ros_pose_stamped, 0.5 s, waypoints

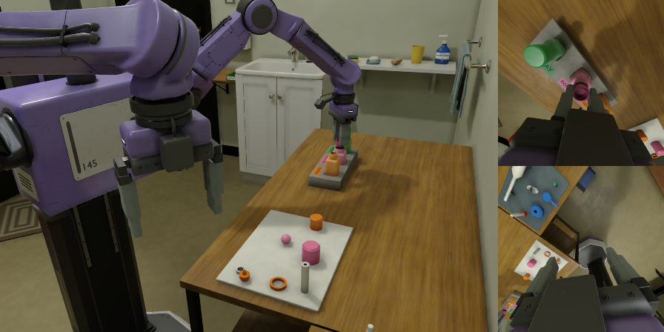R 556 -150 329, 0 0 -100, -36 -93 0, 94. L 328 674 115, 0 0 -100, 84 -54 0, 30. Base. Camera 921 -404 595, -62 66 -43, 74 67 -3
right_pose: {position: {x: 0.5558, y: -0.1497, z: 0.3293}, orientation: {x: 0.984, y: -0.181, z: -0.002, w: 0.001}}
right_gripper: {position: 0.0940}
left_pose: {position: {x: 0.3279, y: 0.6737, z: 0.1152}, orientation: {x: -0.878, y: -0.479, z: -0.001, w: 0.001}}
left_gripper: {position: 0.0302}
base: {forward: 0.0000, left: 0.0000, turn_left: 0.000}

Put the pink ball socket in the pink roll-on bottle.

right_pose: {position: {x: 0.5560, y: -0.1494, z: 0.3292}, orientation: {x: 0.983, y: -0.181, z: -0.002, w: 0.001}}
left_pose: {position: {x: 0.3271, y: 0.6723, z: 0.0874}, orientation: {x: -0.878, y: -0.479, z: -0.001, w: 0.001}}
left_gripper: {position: 0.0202}
